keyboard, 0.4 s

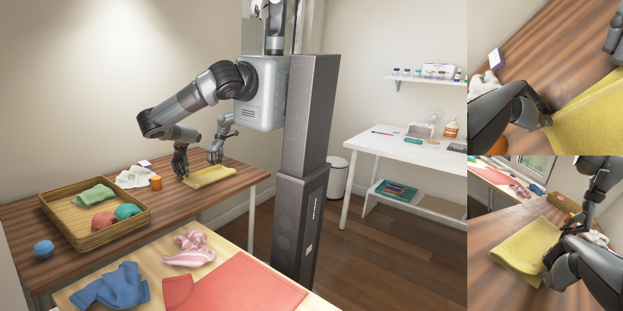R -74 611 1452, 13 98 -12, -66 0 -75, 0, tips 16 42 121, 24 56 124, 6 56 123, -13 53 121. L -226 607 1315, 33 89 -33, 63 -46 -63, 0, tips 16 -39 125, 24 -53 126, 6 -51 126, -13 -48 121. Base. Camera 1378, 1 36 93, 100 -2 0

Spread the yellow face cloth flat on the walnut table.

R> d3 r1 w3 e1 j1 z15 thumb -1 -17 4 index 0 12 3 middle 0 5 1 ring -1 8 0 L> a2 r1 w1 j1 z4 thumb -1 14 2 index 1 -10 0 middle 0 -10 1 ring 0 -6 -1
